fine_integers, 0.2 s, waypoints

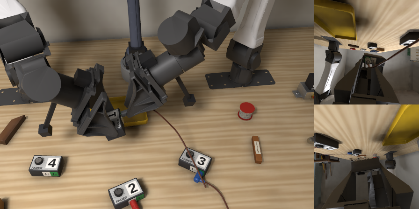R 276 -73 99, -2 85 -53, -99 -8 -10, 64. L 247 -29 108, 12 -86 -49, 99 9 9, 32. Camera 709 -21 593, -69 8 -72, 11 99 0
27613,-7286,9936,-16987,14881,8390,6423,24708,-2853,10764,15146,15829,-7853,3155

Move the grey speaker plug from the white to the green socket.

27615,-7288,9938,-17015,14726,8438,5443,24277,-56,12486,15115,15838,-7810,3155
